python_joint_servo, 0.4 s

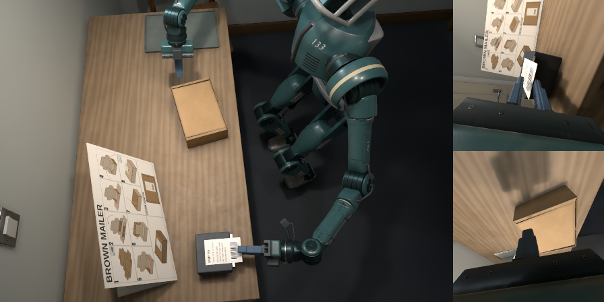R joints 95 40 -90 88 102 -71 -29, 546 -129 997, 15 37 -92, -96 26 -6, 0. L joints 10 47 22 71 105 -57 23, 545 538 944, 90 -38 -22, -21 7 -98, 21. Torso joints 372. Base. Camera 647 688 2083, -13 -39 -91, -94 33 0
right.servo_j([1.660, 0.704, -1.576, 1.536, 1.781, -1.237, -0.510])
right.gripper.move(0.000)
left.servo_j([0.173, 0.821, 0.383, 1.242, 1.828, -0.988, 0.403])
left.gripper.move(0.021)
torso.move(0.372)
base.move(0.000, 0.000, 0.000)

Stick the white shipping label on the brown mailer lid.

right.gripper.move(0.002)
left.gripper.move(0.014)
